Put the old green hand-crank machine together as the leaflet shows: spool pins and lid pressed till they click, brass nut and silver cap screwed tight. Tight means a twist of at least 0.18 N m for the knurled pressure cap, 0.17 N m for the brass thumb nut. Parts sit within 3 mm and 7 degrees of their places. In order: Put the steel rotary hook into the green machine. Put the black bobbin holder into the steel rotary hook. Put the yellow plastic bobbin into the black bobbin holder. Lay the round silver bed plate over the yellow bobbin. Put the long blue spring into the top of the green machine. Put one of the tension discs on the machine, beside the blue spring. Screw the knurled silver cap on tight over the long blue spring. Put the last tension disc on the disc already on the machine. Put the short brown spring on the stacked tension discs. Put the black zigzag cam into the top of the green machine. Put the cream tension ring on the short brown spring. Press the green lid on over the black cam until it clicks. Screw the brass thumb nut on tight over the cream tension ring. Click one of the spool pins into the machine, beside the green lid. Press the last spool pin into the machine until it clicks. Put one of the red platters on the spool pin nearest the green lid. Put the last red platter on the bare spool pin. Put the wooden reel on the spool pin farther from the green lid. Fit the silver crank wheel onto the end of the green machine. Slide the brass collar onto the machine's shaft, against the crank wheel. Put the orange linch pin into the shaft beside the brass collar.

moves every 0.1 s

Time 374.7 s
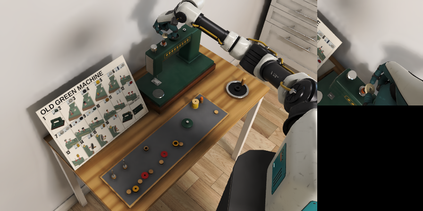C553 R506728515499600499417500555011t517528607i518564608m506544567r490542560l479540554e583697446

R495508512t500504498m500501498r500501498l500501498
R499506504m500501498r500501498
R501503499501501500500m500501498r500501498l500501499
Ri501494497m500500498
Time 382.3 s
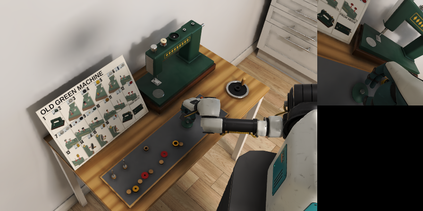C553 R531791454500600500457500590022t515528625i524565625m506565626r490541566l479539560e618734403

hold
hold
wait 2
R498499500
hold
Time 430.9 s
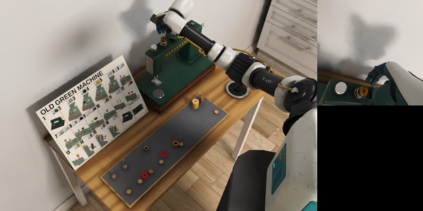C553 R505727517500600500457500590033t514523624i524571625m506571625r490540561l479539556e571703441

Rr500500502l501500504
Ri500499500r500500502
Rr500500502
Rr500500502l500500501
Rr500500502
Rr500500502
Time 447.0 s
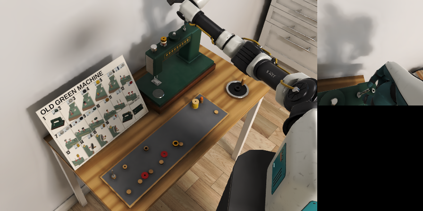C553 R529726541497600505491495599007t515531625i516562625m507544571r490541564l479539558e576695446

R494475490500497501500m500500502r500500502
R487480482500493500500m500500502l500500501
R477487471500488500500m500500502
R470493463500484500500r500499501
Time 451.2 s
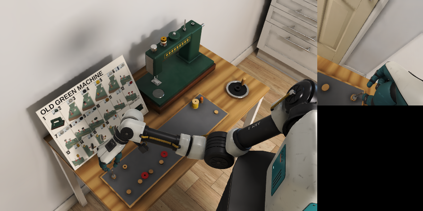C553 R454780390495600496418493443007t515531625i516562625m507543574r490540566l478539559e548731379

R501509500
R501519500
R500526500
R501528499
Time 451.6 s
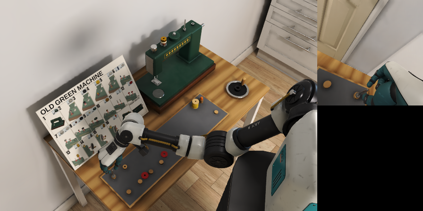C553 R454787390495600496418493443007t515531625i516562625m507543574r490540566l478539559e547730380

R501525499
R501518499
R501510499
hold
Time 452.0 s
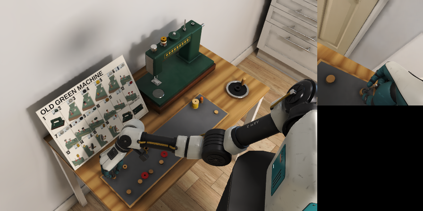C553 R454796390495600496418493443007t515531625i516562625m507543574r490540566l478539559e546729380

hold
hold
R500499499t500506500i500496501
R500500499
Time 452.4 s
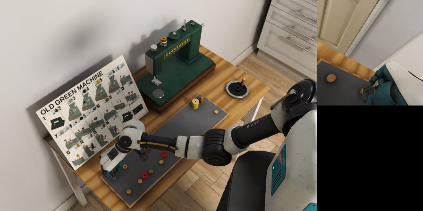C553 R454796390495600496418493443003t515534625i515561626m507543574r490540566l478539559e546729380

Rt500506500i501494500
R501499499t500506499i501492499
Rt500506499i501493499
Rt500502499i500497499
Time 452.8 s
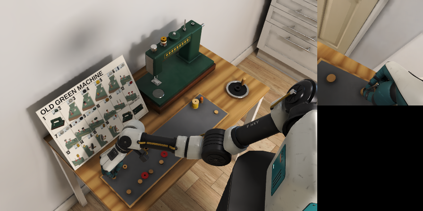C553 R454797390494600496418493443000t515538625i516555626m507543574r490540566l478539559e546729380

Rt501506498i501494498m500500499r500500499l500500499
Rt501508497i501492497m500500497r500500497l501500497
hold
Rm500500497r500500497l501501497
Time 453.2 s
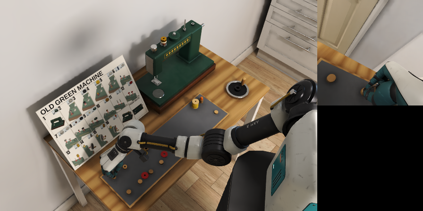C553 R454797390495600496418493443000t515539624i516555626m507543571r490540563l479539557e546729380

Rm500500497r500500497
Rm500500497l500500498
R501494499m500500497r500500497l500500498
R501490499
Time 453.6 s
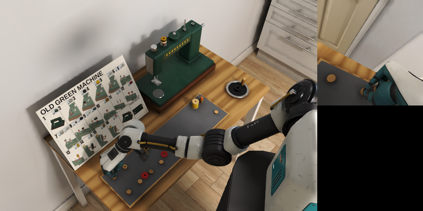C553 R454796390495600496418493443000t515539624i516555626m507543568r490540560l479540554e546729380

R501483499m500500497r500501498l500501498
R501477500
R502472503500501500500
R505471509500503500500m500501499r500501499
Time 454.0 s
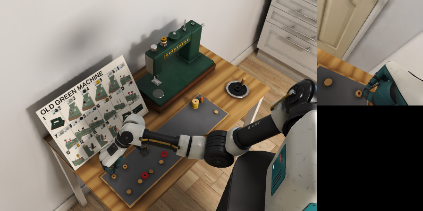C553 R454787391494600496417493444000t515539624i516555626m507544565r490541558l478541552e548731380

R510471521500507500500
R516473531500511500500
R520473540500515500500
R522474543500516500500
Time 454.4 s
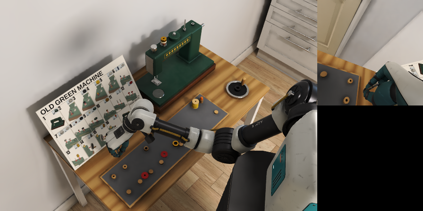C553 R461776405493600497409493458000t515539624i516555626m507544565r490541558l478541552e556734385

R522473545500517500500
R522473545500517500500
R522474545500517500500
R522474545500516499500
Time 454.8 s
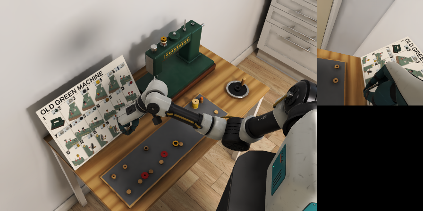C553 R470766424493600498402492481000t515539624i516555626m507544565r490541558l478541552e566736397

R522474545500516500500
R522473545500517500500
R522474545501517500500
R522473546501517500500
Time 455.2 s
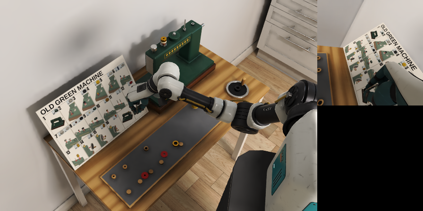C553 R478757440493600500400493501000t515539624i516555626m507545565r490541558l478541552e576732411

R522473545500516500500
R522473545500517500500
R522473546500517499500
R522474546500517499500
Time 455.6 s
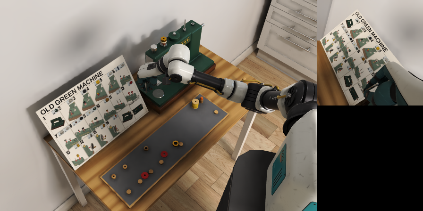C553 R488746461493600501404493527000t515539624i516555626m507545565r490541558l478541552e586724426

R521473545500516500500
R522473545501517500500
R523473546501517500500
R522473546500517500500
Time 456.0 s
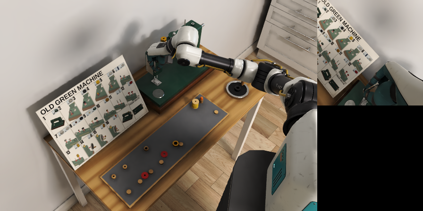C553 R497736480494600503413493549000t515539624i516555626m507545565r490541558l478541552e594711439

R522473546500517500500
R521474545501517500500
R521474545501517500500
R522474545500517500500
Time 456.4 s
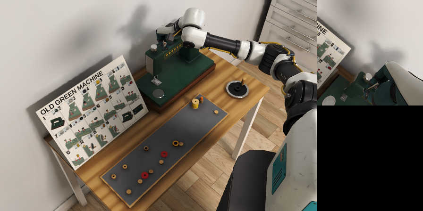C553 R505727497494600504425493566000t515539624i516555626m507545565r490541558l478541552e599697447

R525475546500517500500
R528478544500516500500
R531481544501517500500
R533484543501517499500
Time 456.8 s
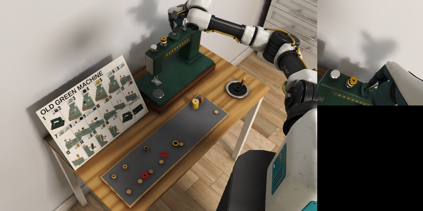C553 R517718518495600505445493583000t515539624i516555626m507545565r490541558l478541552e601687451

R533488543501517499500t502507498r500501499
R532491541501516500500
R521496525500510500500
hold
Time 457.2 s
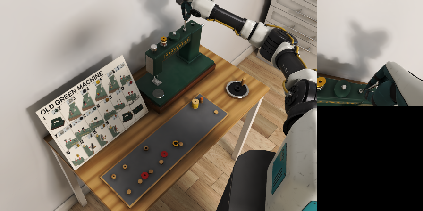C553 R528716532497600506461493592000t515539624i516555626m507545565r490542557l478541552e598686451

hold
hold
hold
hold
R500499498
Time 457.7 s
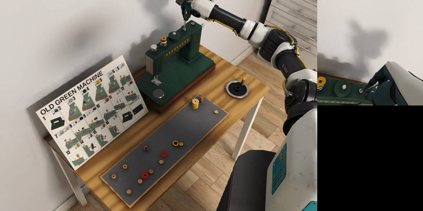C553 R528716531497600506461493592000t515539624i516555626m507545565r490542557l478541552e598686451

hold
hold
R501498498
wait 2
R512498514500506500500
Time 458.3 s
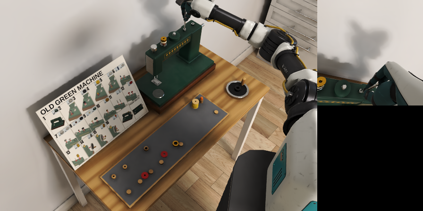C553 R528716532497600506461493592000t515539624i516555626m507545565r490542557l478541552e598686451

R523498529500511500500
R523499529500511500500
R516500519500508500500
R508499508
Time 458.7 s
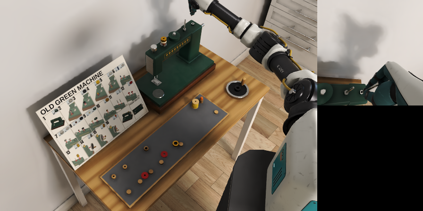C553 R536716542497600506474494596000t515539624i516555626m507545565r490542557l478541552e590688451

hold
hold
hold
hold
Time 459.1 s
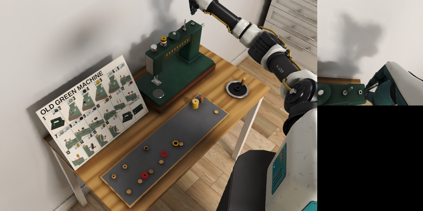C553 R536716543498600506474493596000t515539624i516555626m507545565r490542557l478541552e589688451

B499497500
B498490500
R502499499 B496482500
B494477500
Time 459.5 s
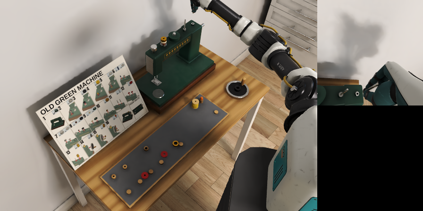C553 R538716547498600507474493596000t515539624i516555626m507545565r490542557l478541552e591688454

B494478500
B496486500
hold
hold
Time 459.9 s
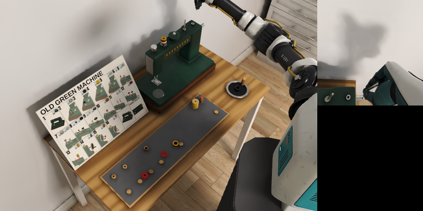C553 R542717553497600506474494596000t515539624i516555626m507545565r490542557l478541552e595688460

hold
hold
hold
hold
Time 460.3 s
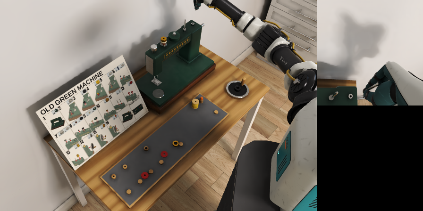C553 R541716551498600507474493596000t515539624i516555626m507545565r490542557l478541552e594688459

hold
hold
hold
R500502496
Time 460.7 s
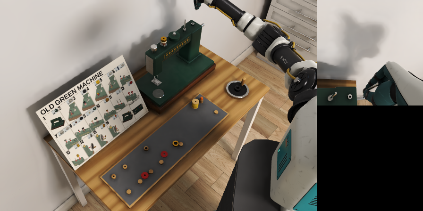C553 R541716552498600506474493596000t515539624i516555626m507545565r490542557l478541552e594688460

R499508497
R498516497501500501500
R497521497
R497523496501500501500
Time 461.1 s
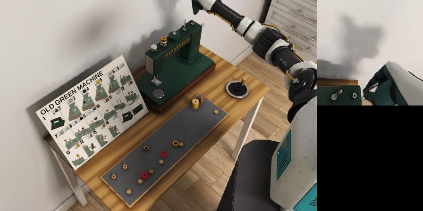C553 R540724551497600507474492596000t515539624i516555626m507545565r490542557l478541552e595691459

R497521496
R499514497501500501500
R500508497
R501502498
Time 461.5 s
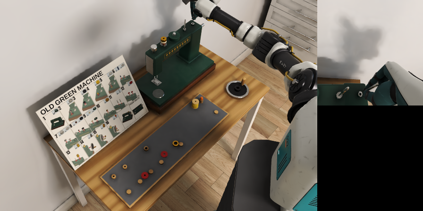C553 R539730551496600508474491596000t515539624i516555626m507545565r490542557l478541552e595694457

hold
hold
R501498498
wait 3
R501497498
Rt500507498i501492497
R501497498
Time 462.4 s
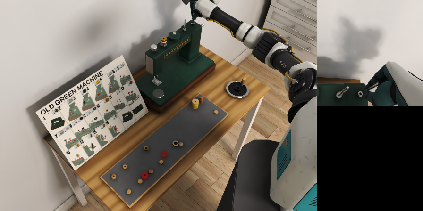C553 R539730551496600508474491596000t515538624i516554626m507545565r490542557l478541552e595694457

hold
hold
R501498498
R501499498
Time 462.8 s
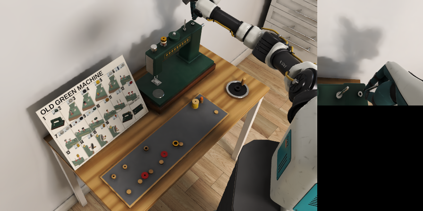C553 R539730551496600508474491596000t514538624i516554625m507545565r490542557l478541552e595694457

R501502499499500499500
R500505499498500499500
R500509499498500499500
R500510499498500499500
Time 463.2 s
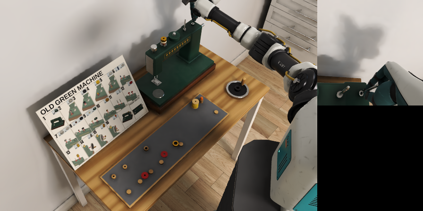C553 R539732551497600506474494596000t514538624i516554625m507545565r490542557l478541552e592695457

R500510498
R500510497
R501511497
R502514498
